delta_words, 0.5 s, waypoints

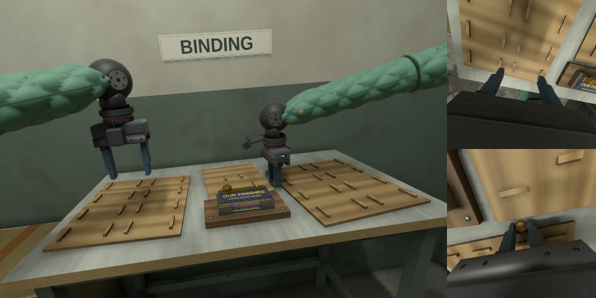R 141 317 615, 0 100 1, -22 -1 98, 23. L -239 190 468, 0 100 0, 99 0 13, 70. Camera 331, -2 30 95, 100 7 0

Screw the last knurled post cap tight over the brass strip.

R left 4 up 27 near 6 ccw 8 close 6 L right 0
